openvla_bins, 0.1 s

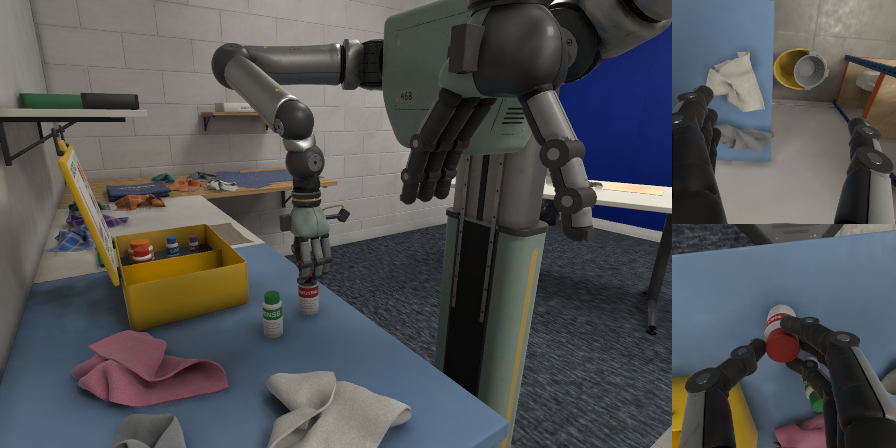R -57 104 802, 1 97 24, 51 20 -83, 31, tips 0 -27 145, 23 6 147, 0 22 147, -23 7 147. L 131 -21 329, 0 96 27, 52 23 -82, 126, tips 0 76 145, 23 -74 147, 0 -74 147, -23 -74 147. Base. Camera 412, 1 -96 -28

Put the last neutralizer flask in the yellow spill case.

128 128 128 128 128 128 28 128 129 128 128 127 127 128 128 128 128 127 128 128 128 128 128 128 128 255 128 128 128 128 128 128 128 128 128 128 128 128 128 128 128
